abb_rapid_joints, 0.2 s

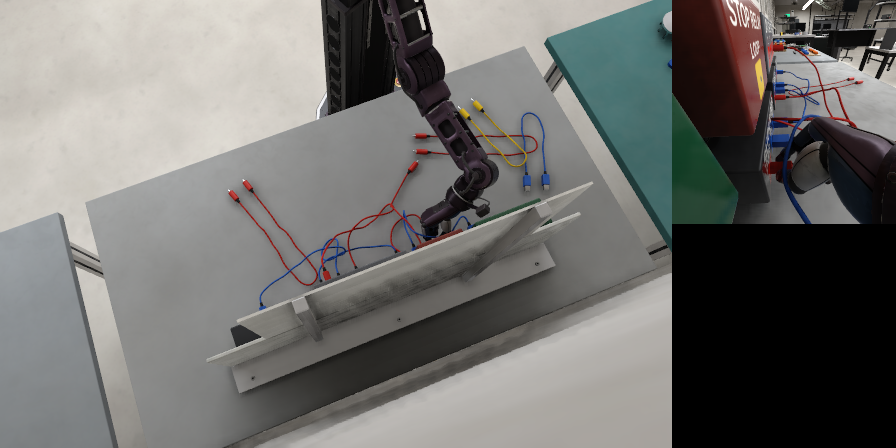R joints 35 8 7 46 -47 -75 146, 555 -408 901, 52 -38 -76, -66 -75 -7, 0, tips 5 31 103, 13 48 107, 6 38 52, -9 36 47, -18 35 42. Torso joints 822. Base. Camera 644 -773 2058, -23 19 -95, 67 74 -2
MoveAbsJ [35.5,8.3,7.0,45.8,-47.2,-75.4,146.0], vmax, fine, tool0;
g_MoveTo 0.0;
Set_thumb [5.1,31.1,102.7];
Set_index [13.4,48.3,106.7];
Set_middle [5.7,38.1,52.4];
Set_ring [-8.7,36.5,47.0];
Set_little [-18.3,35.2,42.3];
Set_torso [821.8];
Set_base [0.0,0.0,0.0];

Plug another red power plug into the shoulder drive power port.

MoveAbsJ [31.8,8.3,5.5,51.1,-47.9,-75.1,142.8], vmax, fine, tool0;
Set_thumb [15.6,57.2,90.3];
Set_index [20.4,14.7,88.2];
Set_middle [5.7,37.6,52.7];
Set_ring [-8.8,36.7,46.9];
Set_little [-17.9,34.8,42.6];
Set_base [0.2,-0.1,0.0];
